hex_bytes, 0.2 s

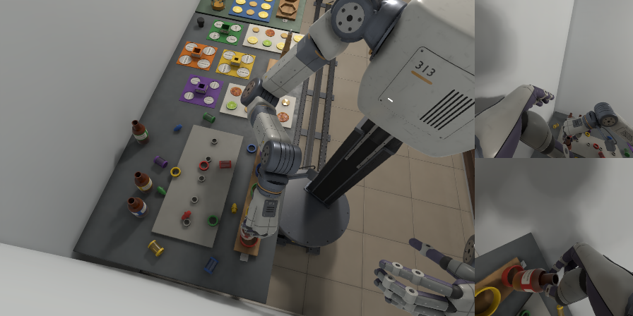R 74 693 152, -35 94 -2, 8 1 -100, 9, tips 15 29 124, 16 60 126, 6 45 63, -10 43 56, -22 41 51. L 296 446 52, -57 52 63, 82 41 40, 96, tips 15 11 123, 21 -104 125, 4 -104 125, -13 -105 122, -28 -103 103. Base. Camera 860, 4 89 45, 100 -5 0

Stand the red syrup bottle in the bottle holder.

86A84B864800800800FFF800800800800800800800800800800800800800800800800800800800800800000800800800800800800800800800800800800800800800800800800
